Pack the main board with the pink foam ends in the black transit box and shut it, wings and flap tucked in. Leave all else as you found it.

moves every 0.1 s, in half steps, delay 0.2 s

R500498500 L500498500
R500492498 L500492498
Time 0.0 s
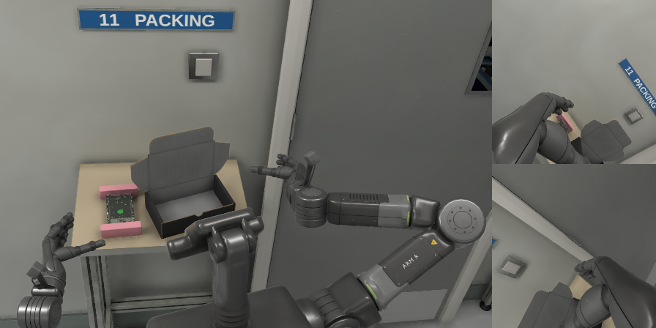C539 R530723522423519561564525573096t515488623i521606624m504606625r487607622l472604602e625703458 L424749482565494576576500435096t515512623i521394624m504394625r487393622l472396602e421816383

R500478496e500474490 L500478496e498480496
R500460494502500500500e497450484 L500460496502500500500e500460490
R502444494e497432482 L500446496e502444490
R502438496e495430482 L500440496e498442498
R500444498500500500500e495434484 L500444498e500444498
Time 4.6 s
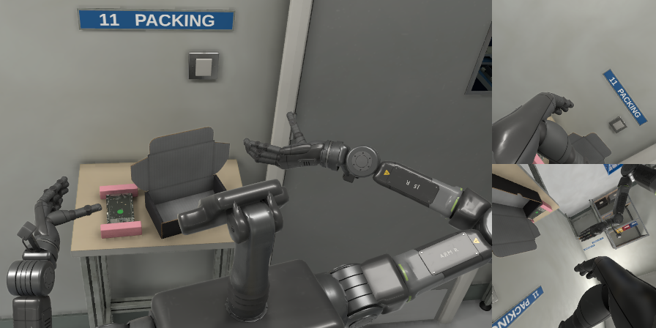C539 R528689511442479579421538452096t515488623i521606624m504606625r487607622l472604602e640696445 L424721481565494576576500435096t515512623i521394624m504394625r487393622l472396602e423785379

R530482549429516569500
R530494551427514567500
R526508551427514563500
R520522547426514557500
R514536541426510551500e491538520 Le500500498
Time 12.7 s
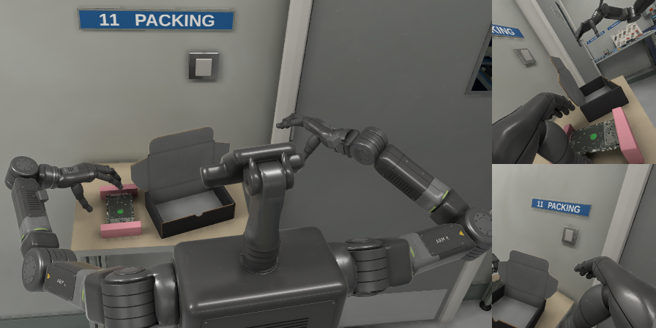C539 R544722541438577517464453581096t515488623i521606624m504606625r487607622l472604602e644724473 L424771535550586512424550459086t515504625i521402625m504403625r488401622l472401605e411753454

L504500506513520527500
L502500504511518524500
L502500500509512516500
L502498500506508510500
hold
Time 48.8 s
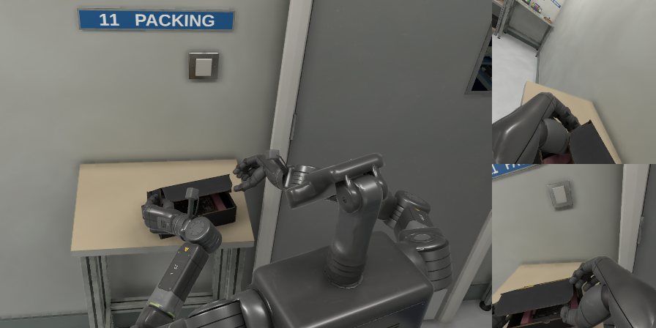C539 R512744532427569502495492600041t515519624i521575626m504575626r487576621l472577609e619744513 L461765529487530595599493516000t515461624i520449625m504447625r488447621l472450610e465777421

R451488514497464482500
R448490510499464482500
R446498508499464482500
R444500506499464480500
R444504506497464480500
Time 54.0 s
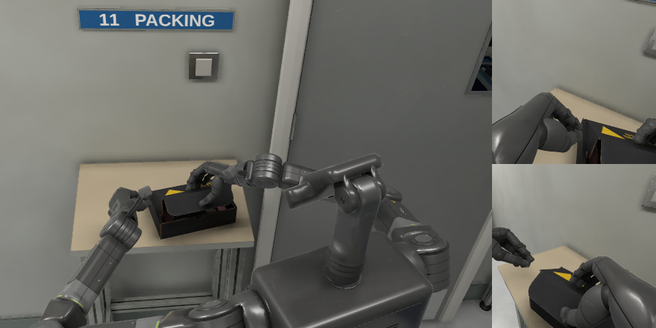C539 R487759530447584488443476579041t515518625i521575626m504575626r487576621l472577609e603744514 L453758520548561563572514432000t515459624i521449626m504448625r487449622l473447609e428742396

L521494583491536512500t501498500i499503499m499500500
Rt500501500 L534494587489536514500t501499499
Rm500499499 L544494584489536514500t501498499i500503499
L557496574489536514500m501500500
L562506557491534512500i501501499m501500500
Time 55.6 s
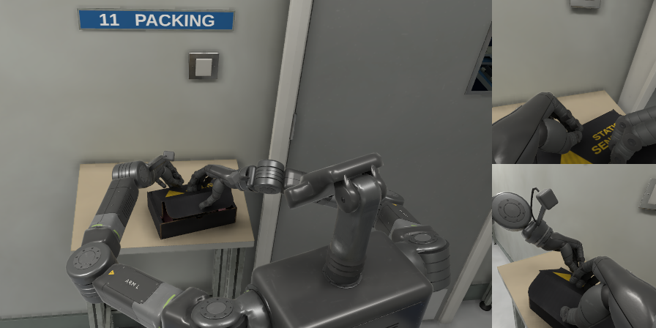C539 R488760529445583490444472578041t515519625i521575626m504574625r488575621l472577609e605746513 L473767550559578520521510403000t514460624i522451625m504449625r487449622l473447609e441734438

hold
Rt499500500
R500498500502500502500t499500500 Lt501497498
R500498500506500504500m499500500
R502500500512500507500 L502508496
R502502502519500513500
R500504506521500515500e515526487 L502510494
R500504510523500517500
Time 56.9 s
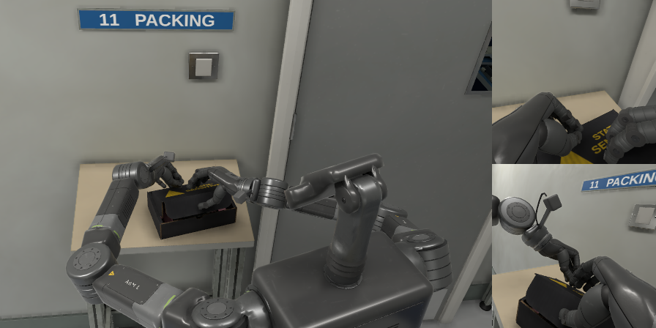C539 R487761532433574507450447569044t516515625i521575626m504574625r488575621l472577609e609754509 L473767550558578521521510403000t514461623i521451625m504449625r487449622l473447609e441734438

R497502514t498508499 L504516494
R498500510506502504500t497509499
Rt497510499
hold
Rt497510499
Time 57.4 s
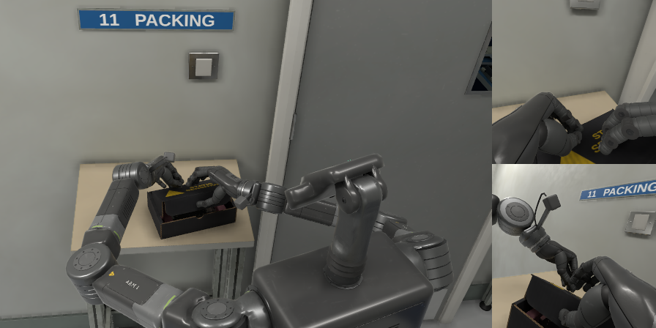C539 R486761535429569512453440565045t516515624i521575626m504574625r488575621l472577609e609759506 L473767550558579521521511403000t514461623i521451625m504449625r487448622l473447609e441735438

R498500504500500500500t497510499 L504516494
hold
Rt497509499
hold
hold
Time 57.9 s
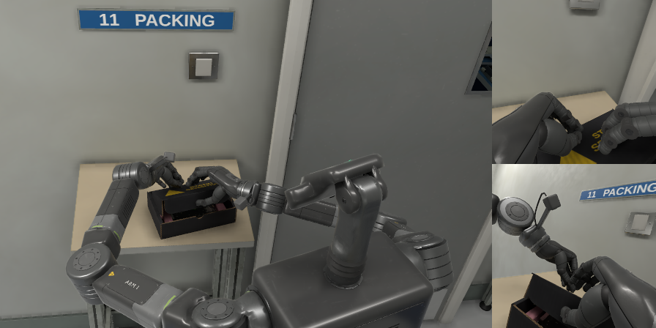C539 R486761535429569512453440565040t515519624i521575626m504574625r488575621l472577609e609759506 L473767550558579521521511403000t514461623i521451625m504449625r487448622l473447609e441735438

hold
Rt498507500
Rt499506500
R498500504498500498500
R498504504494500496500
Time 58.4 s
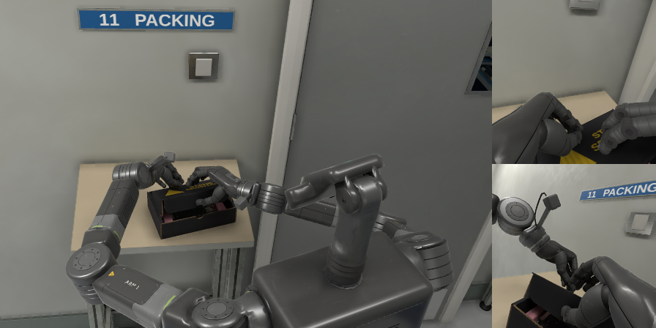C539 R486761535429569512453440564039t514521625i521575626m504574625r488575621l472577609e609759506 L473767550558579521521511403000t514461623i521451625m504449625r487448622l473447609e441735438

R498508504488500491500t499505499
R498512504481502487500t499504499
R496514504479500485500 L504518494
R496518500477500483500t499503499e489462520
R498518500479500485500t499503499e489464518 L504518492
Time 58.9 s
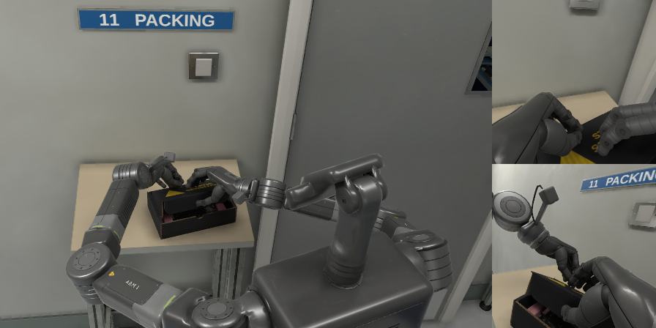C539 R486764535435575504449451571039t515521624i521575626m504574625r488575621l472577609e607754509 L473767550558579521521511403000t514461623i521451625m504449625r487448622l473447609e441735438

R500516496481500487500 L504518492
R502516494486500489500 L504520492
R504516492490500492500
R504516490492500494500 L504520492
R504512490m501500500 L504520494
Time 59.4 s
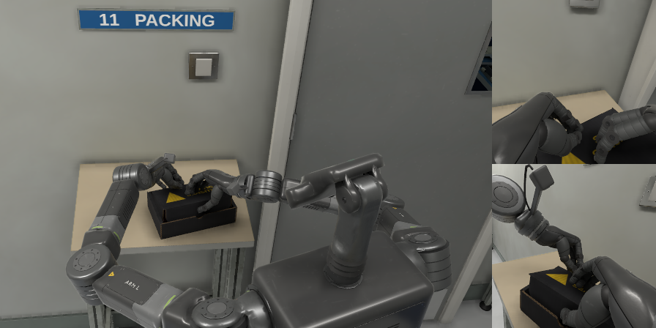C539 R486768533442581494444466576044t514516624i521575626m504575625r488578621l472577609e606749512 L473768549558579521521511403000t514461623i521451625m504449625r487448622l473447609e441735438

R502506492t500507500r500496500
Rt501507500r500495500 Lr500501500
Rr500494500
hold
Rm499500500r500494499
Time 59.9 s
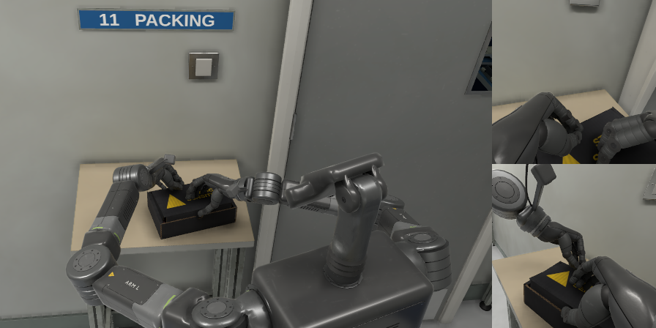C539 R487770532443582493444468576040t514520625i521575626m505575625r488578622l472577609e606749512 L473768550558579521521510403000t514461623i521451625m504449625r487449621l473447609e441735438

R502498498500500500500t502501499i500503500m499503500r500497499l500503500
R502498496502500502500
R504496494506500506500t502500499 L502512494
R504494492510500508500t501499500r499500500 L502510494
R504494490510500508500t500497500r500502500 L502508494
R504496492r500503500 Lt500497499
R502502494498500498500t499497501
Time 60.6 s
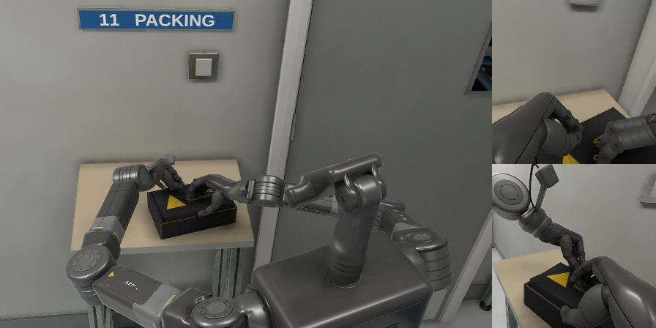C539 R487769531441581496445464575043t516520624i521578626m504578625r487575621l472580609e607751511 L473769549558579521521510403000t514461623i521451625m504449625r488450621l473447609e441735438

R500506498490500492500
R498508500484500489500t499499500 L502506494
R498510502479500485500
R498512502479500485500
R498514500479500485500
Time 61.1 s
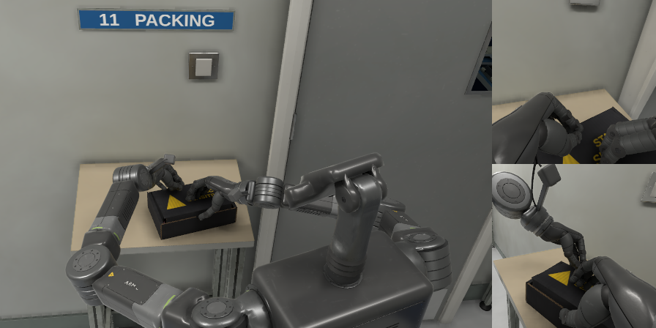C539 R487770530443582493444467576047t515516625i521578626m504578625r487578621l472580609e607751511 L473769549558579520521510403000t514461623i521451625m504449625r488450621l473447609e441735438

R498510500486500489500r500501501 L502504496
R500506498490500492500
R500508498494500496500
Rr499500501 Lt501496499
hold
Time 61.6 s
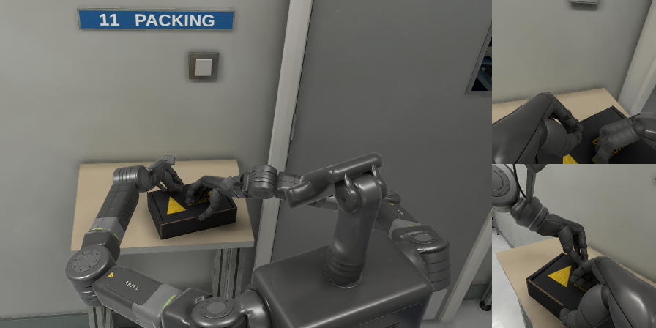C539 R487772531451586482442484580047t515516624i521578626m504578625r488578621l472580609e603746513 L473769549559579520521509403000t514461623i521452625m504449625r487449622l473447609e441735437

hold
R502502496t500496500i500504500m500504500r498504501l500504500 L502492496t501497499i501495501m500499500r500499500l500499500
R504492494t500490500i500510500m500509500r498510501l500510500 L502482494t501505501i501490502m499492501r500496500l499493501
R506476494t500485500i500514500m500514500r498517500l500513498e504482508 L500468492t500516501i501481502m499482501r500486501l499482501
R512458494t500484500i500515500m500516500r499520499l500513496 L495454486t500522501i502475501m500479501r500482500l500480500
R526442489502500502500r501512499 L491442474504498504500i499481500m500485500r500480500l500488499
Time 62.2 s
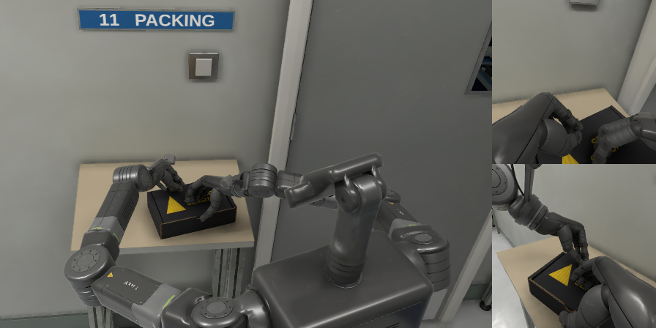C539 R487771530452586481442485580059t515510624i521584626m504584626r487585622l472588609e603745513 L473768548559579520521509403001t514462624i522448626m504445625r487447622l472443610e441735437

R539440484506502504500r501504500 L484438463510498506500i499488499m500492500l501492499
R551438484512504507500r501499500 L478436453514498509500t501503500i499496499l500495499
R557440482514504509500i500501500 L474440447518498511500e461476440
R559446484514504511500 L472446447519498513500t501500500i500500499l500498500e463476437
R555454486512502509500 L474456453516498511500t500499500
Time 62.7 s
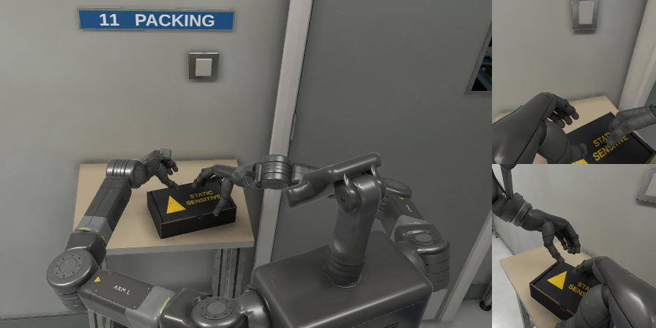C539 R495758528449585486444479580086t515496624i521596626m504597625r487599621l472598606e610741515 L469754541555580526522516404042t514482624i522424626m504426626r487425622l472424609e434730430

R542468488510502508500 L481464465512500507500t500499500i499501500
R528478493 L489476476508500506500i499501500
R514490495502500502500 L496488488
hold
hold
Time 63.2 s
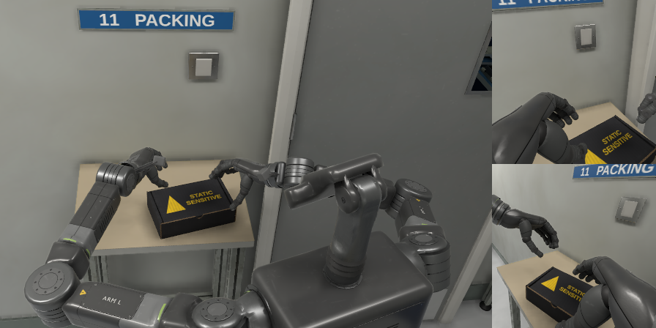C539 R505750526444582494447469579086t515496624i521597626m504597625r487598621l472598606e621740514 L464746532548580536521529407041t515482624i521425626m504426626r487425622l472423609e428726417

hold
hold
hold
hold
hold
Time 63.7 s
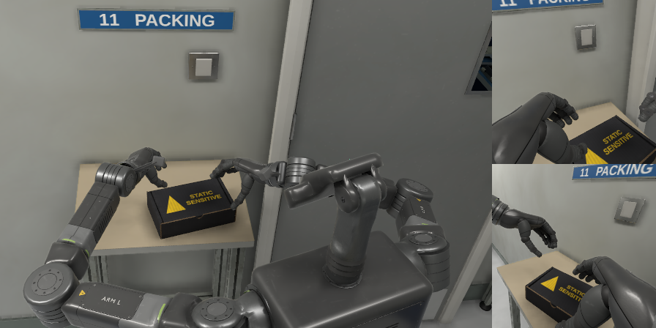C539 R505749526444582494447469579086t515496624i521597626m504597625r487598621l472598606e622740514 L464746532548580536521529407041t515482624i521425626m504426626r487425622l472423609e428726417

hold
hold
hold
hold
hold
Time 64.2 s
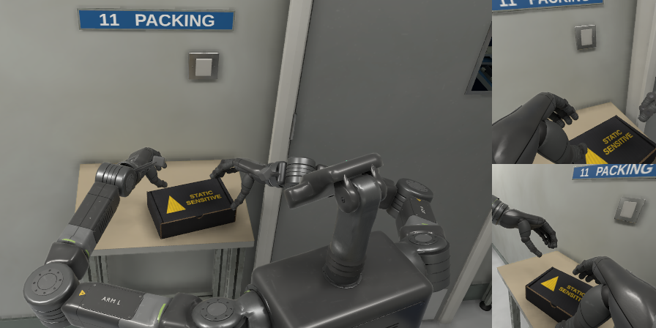C539 R505749526444582494447469579086t515496624i521597626m504597625r487598621l472598606e622740514 L464746532548580536521529407041t515482624i521425626m504426626r487425622l472423609e428726417

done
